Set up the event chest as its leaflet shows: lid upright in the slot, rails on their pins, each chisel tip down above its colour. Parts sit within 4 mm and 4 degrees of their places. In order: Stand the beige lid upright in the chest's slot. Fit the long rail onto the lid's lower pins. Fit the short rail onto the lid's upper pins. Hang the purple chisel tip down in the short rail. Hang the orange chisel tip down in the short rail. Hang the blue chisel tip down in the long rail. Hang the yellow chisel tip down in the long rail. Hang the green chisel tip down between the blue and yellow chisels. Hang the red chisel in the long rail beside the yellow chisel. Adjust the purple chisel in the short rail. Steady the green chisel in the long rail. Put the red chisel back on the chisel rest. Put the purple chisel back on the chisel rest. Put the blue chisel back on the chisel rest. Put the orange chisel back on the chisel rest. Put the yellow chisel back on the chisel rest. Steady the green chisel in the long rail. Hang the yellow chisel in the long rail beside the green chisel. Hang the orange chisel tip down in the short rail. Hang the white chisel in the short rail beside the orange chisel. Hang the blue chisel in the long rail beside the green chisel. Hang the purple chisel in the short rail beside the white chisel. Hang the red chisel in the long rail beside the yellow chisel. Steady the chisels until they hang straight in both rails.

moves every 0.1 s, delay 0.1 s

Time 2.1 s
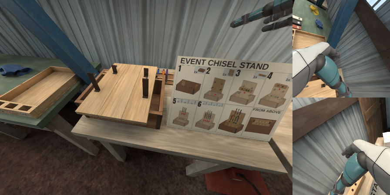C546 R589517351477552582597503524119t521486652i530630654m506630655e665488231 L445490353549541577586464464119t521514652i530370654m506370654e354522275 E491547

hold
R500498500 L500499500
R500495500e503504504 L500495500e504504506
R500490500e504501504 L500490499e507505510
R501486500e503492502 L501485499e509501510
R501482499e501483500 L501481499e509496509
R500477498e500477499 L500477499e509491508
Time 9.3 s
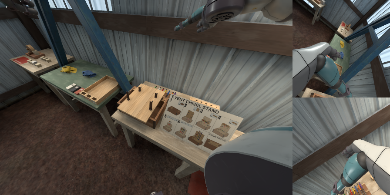C544 R545525398458552574588504547119t521486652i530630654m506630655e643481293 L405498365529541587592464486119t521514652i530370654m506370654e359558276 E477545

hold
hold
hold
hold
hold
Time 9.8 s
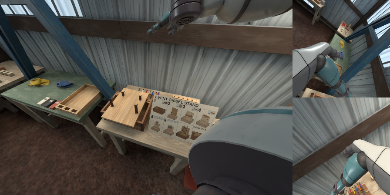C543 R520525403447552567580504560119t521486652i530630654m506630655e632482314 L386499350516541590593464500119t521514652i530370654m506370654e354558255 E468544

hold
R503503502498498501500t500503501i500497501m500497500 L500506503501503501500t500497501i500503501m500503500e494500488
R508507504495496503500t500506501i500493501m500493500 L500515506501506503500t500494501i500507501m500507500e487501474
R514513506491493506500t500509501i500491501m500490500 L500528511502511505500t500491501i500509501m500510500e484512463
R518518508489491508500t500510500i500490500m500489500 L501536514503515507500t500490500i500510500m500511500e489526463
R517521509489490509500t500510500i500491500m500490500 L502538515503516507500t500490500i500509500m500510500e494533468
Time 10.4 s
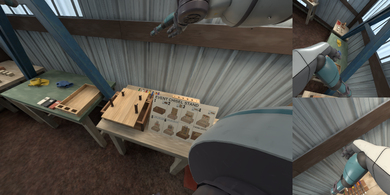C543 R523529404440555558575513565106t522495653i530620655m506621654e639491313 L386506353523540589595469490106t522505653i530380655m506379654e351560246 E468544

R513520509490491508500t500511500i500490500m500490500e524553496 L501534514502515506500t500489500i500510500m500510500e497531474
R510520508491492507500t500511500i500490500m500490500e516528490 L500533513502514505500t500489500i500510500m500511500e498527477
R509523507491491508500t500511500i500490500m500489500e512504481 L499535512502514505500t500498500i500503500m500505500e499527476
R511533507488489512500t500511500i500490500m500489500e512493474 L499544513502519505500t500493500i500503500m500502500
R515544510485488515500t500511500i500490500m500489500 L501554516501523506500t500499500i500501500m500501500
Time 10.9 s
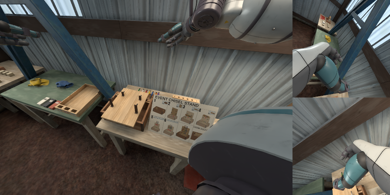C543 R529540407423552537560536572072t522512653i530604655m506604654e650512309 L388524359541541582591480464080t522493653i530392655m506393654e349574233 E468544

R515555512484487517500t500510500i500489500m500489500 L502563519499526507500t500496500i500504500m500504500
R512560514485487518500t500509500i500489500m500489500 L504563521499526507500t500497500i500504500
R509564515486489518500t500509500i500494500m500495500 L504562521498526506500t500490500i500505500
R505566514486490517500t500507500i500494500m500495500 L503564519497526506500t500499500i500500499
R500565513487490516500t500502500 L502562518496526506500t500497500i500502500m500502500
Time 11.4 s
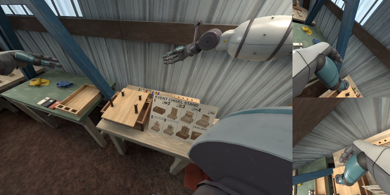C543 R533568412405531507528568568043t522527653i530589655m506590655e654517305 L390555368567549556568488428066t522484653i530398655m506396654e350588223 E468544

R495563513488490515500t500499500m500499500 L503562517495526505500t499503500i500499500m500501500
R490562515488491513500t500504499i500496499m500498499 L505563518495526505500
R485561518489492512500t500501500i500500499m500499500 L505563518495525506500
R479559520490492510500t500501500i500499500 L505563518495525506500t500501500
R474555521490493508500i500502500 L505562517495525505500
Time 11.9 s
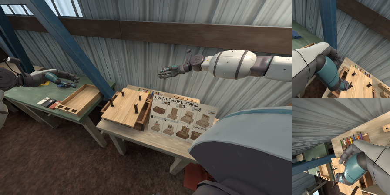C543 R529598419401506488498584554036t522530653i530585654m506586654e649540319 L393587374579559517531486406069t521486653i530397655m506397654e356595231 E468544

R469551523491493505500 L506563516495525505500
R466547524492493504500i500501500 L506562515495525505500
R463544525492493502500 L506555513496523504500
R461542526492494501500 L506546511497519503500
R458541525491494499500e442538535 L504534507498513502500e515493529
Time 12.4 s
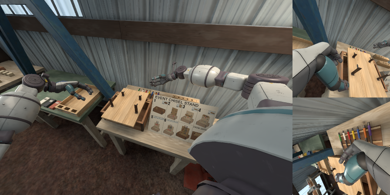C543 R513622431404494474484591539037t522529653i530586654m506586654e630568337 L396618380574563479490479403069t521486653i530397655m506397654e368597254 E468544

R456539523490493496500 L502522504498509502500e510493519
R456535520488492493500 L500510501
R458534515486491491500
R463530509485492489500
R469524503486493488500
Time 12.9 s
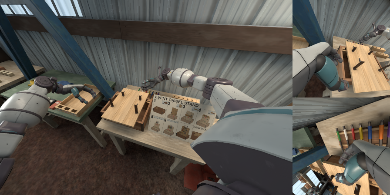C543 R492641441408495462488598516037t522529653i530586654m506586654e596584355 L397626381570564469480476405069t521486653i530397655m506397654e373595263 E468544

R478518497489494490500
R485513493492496493500
R492508493496498496500
R496505495
R498503497
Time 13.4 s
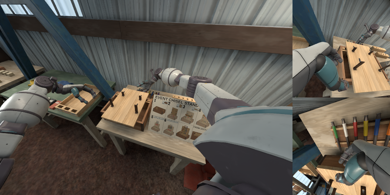C543 R483649439411500455500600500037t522529653i530586654m506586654e574586362 L397626381570564469480476405069t521486653i530397655m506397654e373595263 E468544

hold
hold
hold
R499501497
R497503492
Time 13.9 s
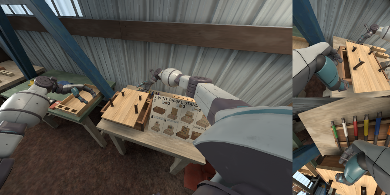C543 R482650438411500455500600500037t522529653i530586654m506586654e575586362 L397626381570564470480476405069t521486653i530397655m506397654e373595263 E468544

R494505487
R493504484500501500500
R492502484
R492501484
R494501487
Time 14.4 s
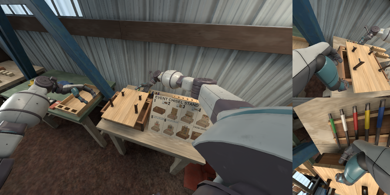C543 R479651432410500456500600500037t522529653i530586654m506586654e581587360 L397626381570564470480476405069t521486653i530397655m506397654e373595263 E468544

R496500491
R498499496
R499500498
hold
Rt500501500i500499500m500498500
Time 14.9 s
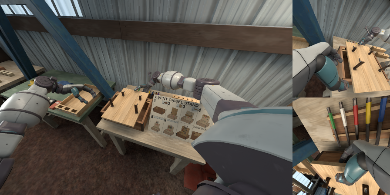C543 R477652428410500456500600500037t522529653i530586654m506586654e584587359 L397626381570564470480476405069t521486653i530397655m506397654e373595263 E468544

Rt500505500i500496500m500495500
Ri500496500m500495500
Rt500504500i500495500m500495500
Rt500504500i500495500m500495500
Ri500495500m500495500
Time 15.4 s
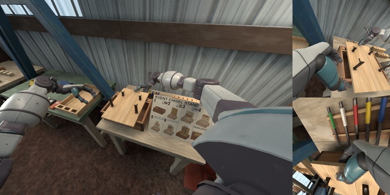C543 R477652428410500456500600500026t522534653i530581655m506580655e584587359 L397626381570564470480476405069t521486653i530397655m506397654e373595263 E468544

Rt500504500i500495500m500495500
Rt500504500i500495500m500495500
Rt499504500i500495500m500495500
Rt499504500i501500500m500500499
Rt500504500i500501500m500501499
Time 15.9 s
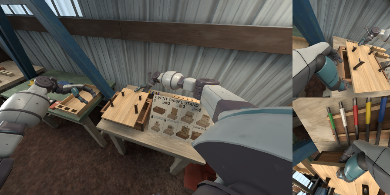C543 R477652428410500456500600500014t521540653i530574655m506574655e584587359 L397626381570564470480476405069t521486653i530397655m506397654e373595263 E468544

Rt501504499i500495499m500496499
Rt501512496i499487496m500492498
R500500500t502521492i499482493m500488496
Rt502523491i499482493
Rt503524492m501490496
hold
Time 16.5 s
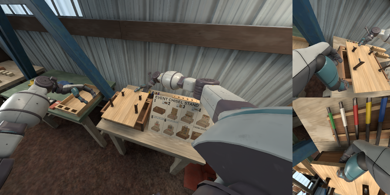C543 R477652428410500456500600500010t521542653i529573654m506573655e584587359 L397626381570564470480476405069t521486653i530397655m506397654e373595263 E468544

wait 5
Rt503522492i500483494
hold
hold
R500493499501500499500
R499486499504500499500
R499475499508500498500
R498467498511500496500
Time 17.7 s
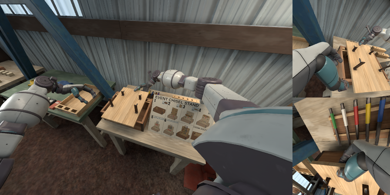C543 R477648428410503456501600504010t522543653i529573655m506573655e586585358 L397626381570564470480476405069t521486653i530397655m506397654e373595262 E468544

R498457496514499495500
R497452494516499495500t502521492i500484494e529466499
R497450491517500495500e529465497
R497450488517500495500e528467495
R496450485518500495500
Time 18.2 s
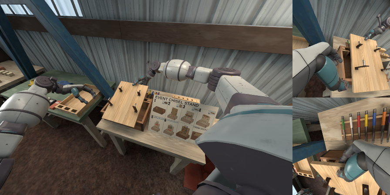C543 R476628425412523459510595530010t521542653i530573655m506573655e599571358 L397626381570564469480476405069t521486653i530397655m506397654e373595263 E468544

R495453482518500494500
R494454479517500494500
R492453477517500495500
R492455474517500495500
R491458472517500495500
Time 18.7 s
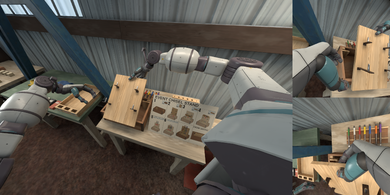C543 R472605415415543470520579558010t521542653i530573655m506573655e610558355 L397626381570564469480476405069t521486653i530397655m506397654e373595263 E468544

R491460469517500495500
R490461467517499495500
R489463464517499494500e498486502
R487466461517500494500e495487504
R486469459518500495500e491490506
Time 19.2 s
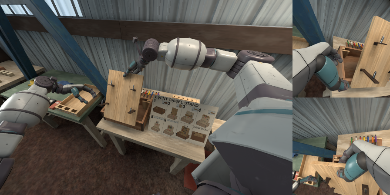C543 R467587398421559485527556579010t521542653i530573655m506573655e613550354 L397626381570564469480476405069t521486653i530397655m506397654e373595263 E468544

R486471458517500495500e486492509
R487470460515500495500t503522492e482491511
R488467464514499495500e479489512
R491461474512499496500e480486510
R495460484510500497500e483485508
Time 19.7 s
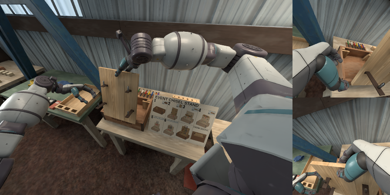C543 R461573379427568503531529591010t521542653i530573655m506573655e606545358 L397625381570564470480477405069t521486653i530397655m506397654e373595263 E468544

R500461500508500497500e491486505
R506467516508500497500e500487500
R511479531507500498500e509492495
R514486541506500499500t506524492i499487495
R517495546505500498500
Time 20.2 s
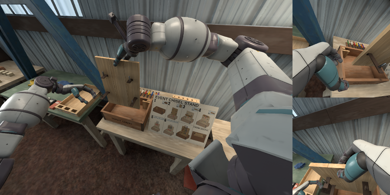C543 R463558386430570514532514594011t520541653i530571654m506573655e603539360 L397626381570564470480477405069t521486653i530397655m506397654e373595263 E468544

R518500548505500498500
R517502548505500499500
R515503544505500499500
R513506535505500499500
R510506526505501499500
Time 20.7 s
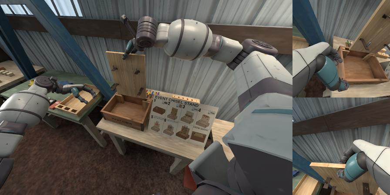C543 R471560409433571519532505595011t520541653i529571654m506573655e610541356 L397626381570564470480476405069t521486653i530397655m506397654e373595263 E468544

R506505516504501500500t506523492m500491496
R503503508
R502502502501500500500
Rt506523492
hold
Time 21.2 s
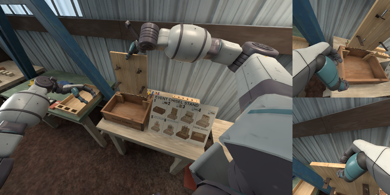C543 R473563416433571522532500595011t520541653i529571654m506573655e612543355 L397626381570564470480476405069t521486653i530397655m506397654e373595263 E468544

hold
R500498498
R499500498500501500500
R499502496
R499504495500501500500
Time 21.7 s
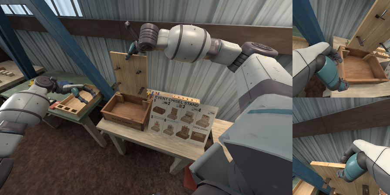C543 R473564416433571523533500594011t521541653i529572654m506572655e611543355 L397626381570564469480476405069t521486653i530397655m506397654e373595263 E468544

R499504495
R498504495500501500500
R499503495e498498501
R499502496e499498501
R500500498e500499500
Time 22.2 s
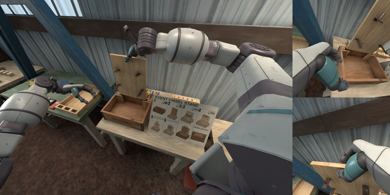C543 R472567414434571524534500594011t521541653i529572654m506572655e610544356 L397626381570564469480476405069t521486653i530397655m506397654e373595263 E468544

hold
hold
hold
hold
hold
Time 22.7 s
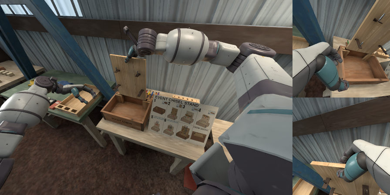C543 R472567413434571524534500594011t521541653i529572654m506572655e610544356 L397626381570564469480476405069t521486653i530397655m506397654e373595263 E468544

R501497500
R502497501
R503497501500499500500
R503497501
R503497501
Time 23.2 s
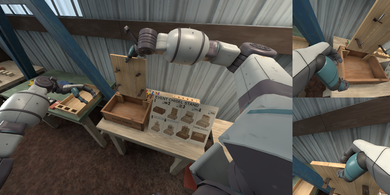C543 R472567414434571523533500594011t521541653i529572654m506572655e611544355 L397626381570564469480476405069t521486653i530397655m506397654e373595262 E468544

R502497500500499501500
R501497499
hold
hold
hold
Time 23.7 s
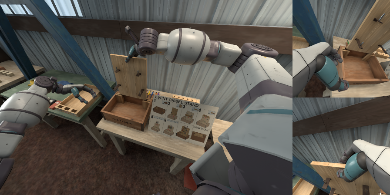C543 R473567414433571523532500595010t521541653i529572654m506572655e612544355 L397626381570564469480476405069t521486653i530397655m506397654e373595262 E468544

R501498499
R501499500
R501500501
R501501501
R501502500
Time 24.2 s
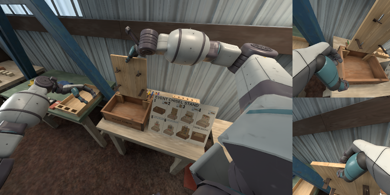C543 R473568415433571523532501595010t521541653i529572654m506572655e612544355 L397626381570564469480476405069t521486653i530397655m506397654e373595263 E468544

R501503499
R501503499
R501503499
R501503499
R501503499
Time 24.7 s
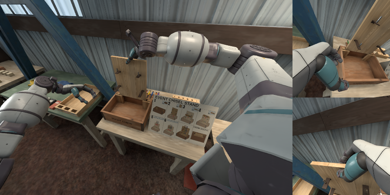C543 R473571415433571523532500595010t521541653i529572654m506572655e612545355 L397626381570564469480476405069t521486653i530397655m506397654e373595263 E468544

R500503499
R500503499
R501503499
R501502499
hold
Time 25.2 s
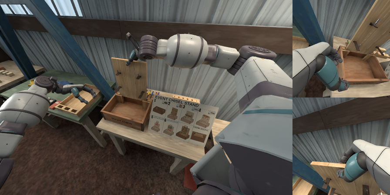C543 R473574415433571523532500595011t521541653i529572654m506572655e612546355 L397626381570564469480476405069t521486653i530397655m506397654e373595262 E468544

hold
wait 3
R501502499
R501507499
R501513498
R501515498
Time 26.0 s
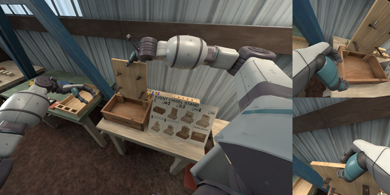C543 R473576415433571522532501595011t521541653i529572654m506572655e612547355 L397626381570564469480476405069t521486653i530397655m506397654e373595263 E468544

R501518498e501503499
R501519498e501503499
R501518499e501505499
R501518498e500506499
R500517498e499506500
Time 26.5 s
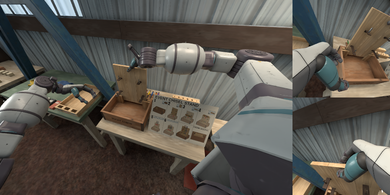C543 R473586415433571523532500595011t521541653i529572654m506572655e612550354 L397626381570564470480476405069t521486653i530397655m506397654e373595263 E468544

R500514498e499505500
R501511498e499504500
R501507498e501502499
R501504498
R500502498
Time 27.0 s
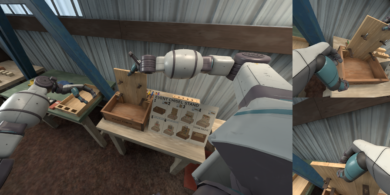C543 R473594414433571523532500595011t521541653i529572654m506572655e612552354 L397626381570564469480476405069t521486653i530397655m506397654e373595262 E468544

hold
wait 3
R500498500
hold
hold
hold
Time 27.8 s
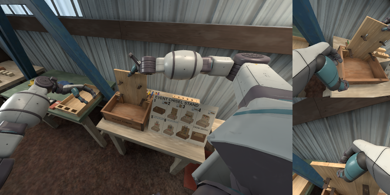C543 R473594414433571523532500595010t521541653i529572654m506572655e612553354 L397626381570564469480476405069t521486653i530397655m506397654e373595263 E468544

R499500499t503514496i501492497m500495498
Rt501502500i500499500m500499500
Rt500499500i499500500m500501500
Ri499501500
Rt500500499m500501500
Rt500500499i500501500m500501500
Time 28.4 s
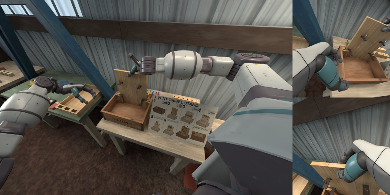C543 R472594414433571523532500595014t521539653i528573655m506574655e612553354 L397626381570564469480476405069t521486653i530397655m506397654e373595263 E468544

Rt500496500i500504500m500504500
Rt501492500i501510499m500509499
Ri501509500m500509500
Rt501497500
Rm500502500
hold
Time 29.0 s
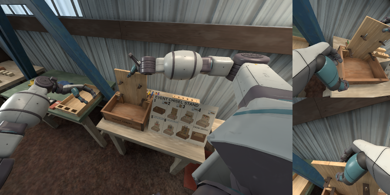C543 R472595414433571523532501595032t521532653i529583655m506584655e612553354 L397626381570564469480476405069t521486653i530397655m506397654e373595263 E468544

R501499500t500498501i500503500m500502500
R502496500
R504490499500500499500t500498500
R507482498
R511475498499500498500
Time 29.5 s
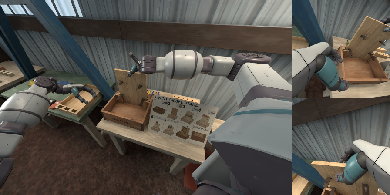C543 R473593414433571523532500595036t521530654i529586655m505586655e613552354 L397626381570564469480476405069t521486653i530397655m506397654e373595263 E468544

R515470499497499495500
R519468503495498491500t500498500i500502500m500503500
R526473510492498486500t500494500i500506500m500506500
R532482517490498483500t500491500i500509500m500509500
R538493524488498481500t500492500i500508500m500508500
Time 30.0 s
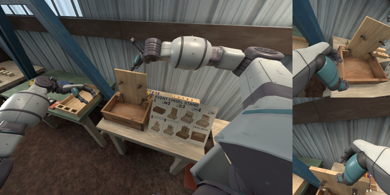C543 R482580415442580517531503595041t521527653i529589655m505589655e616545352 L397626381570564470480477405069t521486653i530397655m506397654e373595263 E468544

R543505528488498480500e498488501
R546515529490498479500e498491501
R548523527491498480500
R548531523492498480500
R547535519492499481500
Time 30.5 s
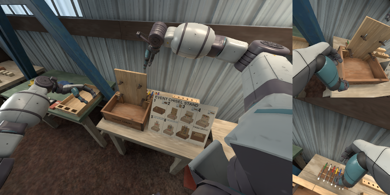C543 R505584427471596498530511595057t521520653i529597655m505597655e616541352 L397626382570564470480477405069t521486653i530397655m506397654e373595263 E468544

R545538515493499481500
R545540512494498482500
R545542508494498482500
R546542505494498483500
R546543502494498483500e502505499
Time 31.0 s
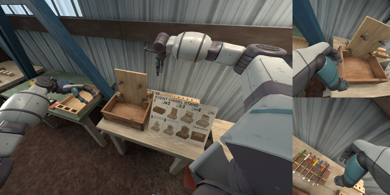C543 R530604433503599484531515594057t521520653i529597655m505597655e616544352 L397626381570564470480476405069t521486653i530397655m506397654e373595263 E468544

R547542501495499483500e502505499
R547542500495499483500e502506499
R547541500494499484500
R547541499494499484500
R546542498494500483500
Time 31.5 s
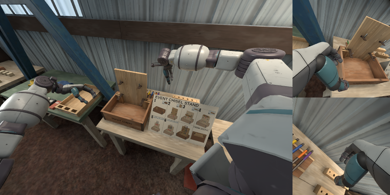C543 R556625433531591474533516593057t521520653i529597655m505597655e618547351 L397625381570564470480477405069t521486653i530397655m506397654e373595263 E468544

R545544497494501481500
R542546496495501480500
R537547496496502480500
R531545496496502482500
R523540496497502486500
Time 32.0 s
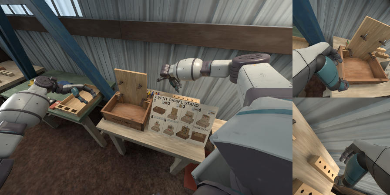C543 R579646431557574464539514591057t521520653i529597655m505597655e613554353 L397626381570564470480476405069t521486653i530397655m506397654e373595263 E468544

R515531497498501490500
R509521497
R504511498
R503505499
hold
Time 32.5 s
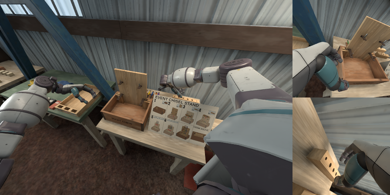C543 R588660429567563460543511589057t521520653i529597655m505597655e607561356 L397625381570564470480476405069t521486653i530397655m506397654e373595262 E468544

hold
hold
hold
R501503498
R503507496500501500500
